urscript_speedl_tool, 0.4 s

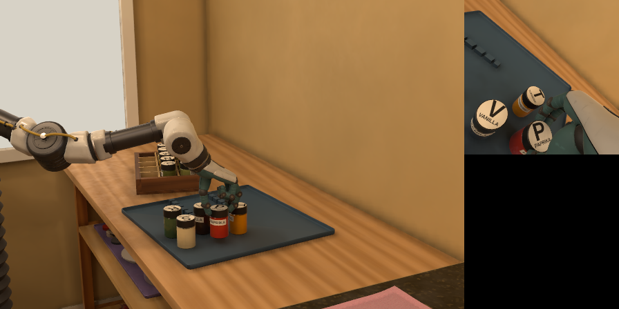R -40 545 1497, 0 100 0, 86 0 51, 38, tips 15 20 124, 24 74 125, 6 74 125, -10 40 60, -21 40 54. Base. Camera 637, 0 26 96, 100 1 0

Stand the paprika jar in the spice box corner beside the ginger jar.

speedl(in_tool([0.041, 0.025, -0.166, 0.00, 0.00, -0.04]), a=5)
rq_move(191)
set_thumb([-0.003, -0.032, 0.013])
set_index([0.001, 0.015, 0.005])
set_middle([0.001, 0.015, 0.005])
set_ring([0.000, 0.002, -0.004])
set_little([0.000, 0.001, -0.003])
set_base([0.000, 0.000, 0.000])
